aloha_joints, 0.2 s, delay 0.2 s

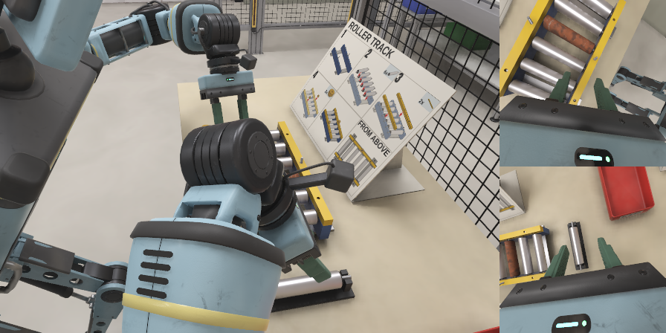R joints 115 44 -56 119 -113 102 58, 549 -203 177, 53 6 -85, 10 -99 0, 55. L joints 122 59 -74 121 -76 73 -6, 468 167 124, 12 -50 -86, -93 -35 8, 45. Torso joints 297. Base. Camera 425 -473 564, 10 76 -65, 99 -10 4
[2.128, 1.027, -1.294, 2.108, -1.326, 1.270, -0.106, 0.41, 2.005, 0.775, -0.974, 2.071, -1.965, 1.786, 1.009, 0.50, 0.297, 0.000, 0.000, 0.000]

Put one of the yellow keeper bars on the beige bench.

[2.036, 0.928, -1.262, 2.109, -1.337, 1.140, -0.283, 0.41, 2.005, 0.775, -0.974, 2.071, -1.964, 1.786, 1.010, 0.50, 0.297, 0.000, 0.000, 0.000]
